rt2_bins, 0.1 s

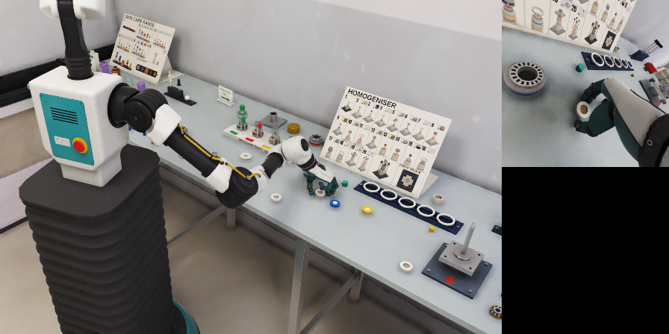R 391 -628 15, 0 0 -100, 42 -91 0, 45, tips 15 17 124, 24 77 125, 7 76 125, -10 40 66, -21 39 59. Base. Camera -993 -837 1017, 79 27 -55, 34 -94 2

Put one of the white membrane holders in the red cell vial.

0 128 128 128 128 128 128 136 128 128 128 128 128 128 128 128 128 128 128 128 128 128 128 128 128 128
